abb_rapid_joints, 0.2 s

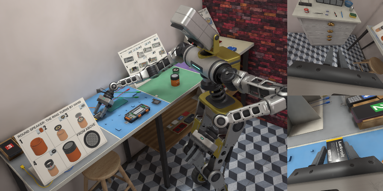R joints 35 41 -25 59 -101 41 -41, 636 -389 32, 74 28 -61, 36 -93 0, 58. L joints 56 104 -65 122 -125 34 48, 450 453 227, 80 7 -59, 9 -100 0, 14. Torso joints 437. Base. Camera 877 1229 1125, -28 -80 -53, -90 41 -13
T_ROB_R: MoveAbsJ [35.2,41.4,-25.0,58.6,-101.5,40.8,-40.7], vmax, fine, tool0;
T_ROB_R: g_MoveTo 58.2;
T_ROB_L: MoveAbsJ [56.3,103.9,-65.3,122.3,-125.4,34.0,48.2], vmax, fine, tool0;
T_ROB_L: g_MoveTo 14.3;
Set_torso [437.0];
Set_base [0.0,0.0,0.0];

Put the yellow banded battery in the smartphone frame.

T_ROB_R: MoveAbsJ [33.2,45.2,-25.2,66.8,-104.0,41.7,-33.0], vmax, fine, tool0;
T_ROB_R: g_MoveTo 53.8;
T_ROB_L: MoveAbsJ [56.3,103.9,-65.3,122.3,-125.5,34.0,48.3], vmax, fine, tool0;
